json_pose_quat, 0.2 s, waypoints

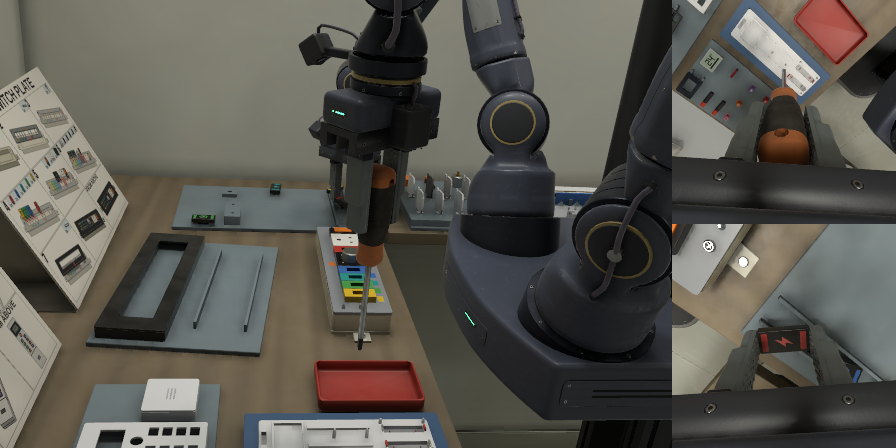R 302 -364 66, 0 0 -100, 71 -71 0, 42. L 364 251 281, 0 0 -100, -79 -61 1, 33. Base. Camera 481 869 529, -12 -91 -38, -99 10 7
{"right": {"position": [0.302, -0.364, 0.066], "rotation": [0.001, -0.924, -0.383, 0.002], "gripper": 0.042}, "left": {"position": [0.364, 0.251, 0.281], "rotation": [0.003, 0.897, -0.442, -0.001], "gripper": 0.033}, "base": [0.000, 0.000, 0.000]}

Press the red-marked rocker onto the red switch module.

{"right": {"position": [0.303, -0.338, 0.092], "rotation": [0.001, -0.890, -0.456, 0.002], "gripper": 0.032}, "left": {"gripper": 0.000}}
